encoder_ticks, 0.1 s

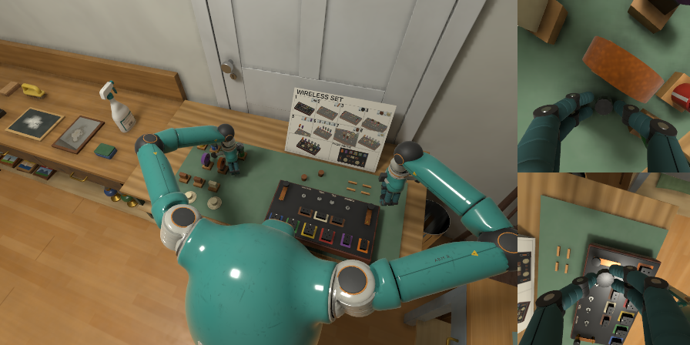R joints 100 85 -79 114 -76 85 32, 421 -294 217, 1 0 -100, -95 -30 -1, 17, tips 0 -18 146, 12 15 146, -12 17 147. L joints 84 72 -89 95 -88 66 71, 482 326 35, 0 0 -100, 86 51 0, 28, tips 0 22 145, 12 -21 147, -12 -23 146. Torso joints 470. Base. Camera -171 -143 1118, 50 27 -82, 36 -93 -8
3181,3019,1144,3344,1181,3020,2414,17,0,-18,146,12,15,146,-12,17,147,3002,2870,1032,3126,1048,2798,2851,28,0,22,145,12,-21,147,-12,-23,146,470,0,0,2048

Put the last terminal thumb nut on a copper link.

3171,3029,1141,3392,1173,3001,2221,1,0,-7,142,12,8,143,-12,7,143,3001,2869,1032,3125,1048,2798,2851,19,0,19,145,12,-16,147,-12,-19,146,470,0,0,2048
